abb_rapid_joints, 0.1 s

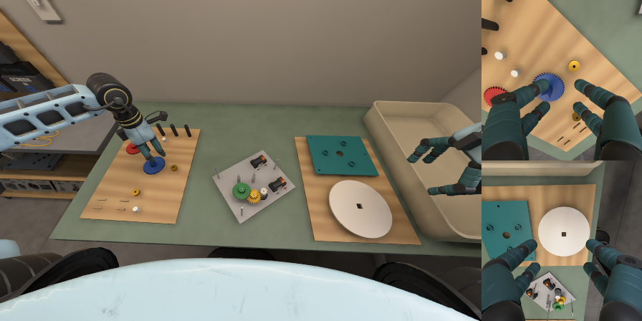R joints 126 102 -100 125 -81 114 26, 311 -414 1039, 0 0 -100, -100 0 0, 64, tips 19 -40 131, 19 40 131, -19 40 131, -19 -40 131. L joints 102 71 -107 112 -88 83 -102, 436 309 912, 0 -1 -100, -79 -61 1, 32, tips 18 24 131, 19 -24 131, -19 -25 131, -19 25 131. Torso joints 664. Base. Camera 123 3 1351, 55 2 -84, 4 -100 0
T_ROB_R: MoveAbsJ [125.6,101.7,-100.2,125.4,-80.9,114.2,26.2], vmax, fine, tool0;
T_ROB_R: g_MoveTo 63.8;
T_ROB_R: Set_thumb [18.6,-40.2,131.4];
T_ROB_R: Set_index [18.6,39.7,130.9];
T_ROB_R: Set_middle [-18.6,39.7,130.9];
T_ROB_R: Set_ring [-18.6,-39.8,131.0];
T_ROB_L: MoveAbsJ [102.2,70.6,-107.2,111.6,-88.0,82.8,-101.7], vmax, fine, tool0;
T_ROB_L: g_MoveTo 32.2;
T_ROB_L: Set_thumb [18.3,24.2,130.9];
T_ROB_L: Set_index [18.6,-24.2,130.7];
T_ROB_L: Set_middle [-18.6,-24.7,131.3];
T_ROB_L: Set_ring [-18.6,24.5,131.1];
Set_torso [663.7];
Set_base [0.0,0.0,0.0];

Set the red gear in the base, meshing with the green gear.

T_ROB_R: MoveAbsJ [125.6,101.7,-100.2,125.4,-80.9,114.2,26.3], vmax, fine, tool0;
T_ROB_R: g_MoveTo 64.3;
T_ROB_R: Set_thumb [18.6,-40.0,130.5];
T_ROB_R: Set_index [18.6,40.1,130.7];
T_ROB_R: Set_middle [-18.6,40.1,130.7];
T_ROB_R: Set_ring [-18.6,-40.2,130.7];
T_ROB_L: MoveAbsJ [101.8,72.3,-109.9,100.1,-88.1,80.6,-102.5], vmax, fine, tool0;
T_ROB_L: Set_thumb [18.3,23.5,130.9];
T_ROB_L: Set_index [18.6,-24.4,130.7];
T_ROB_L: Set_middle [-18.6,-24.0,131.3];
T_ROB_L: Set_ring [-18.6,24.6,131.0];
Set_base [0.0,0.2,0.0];
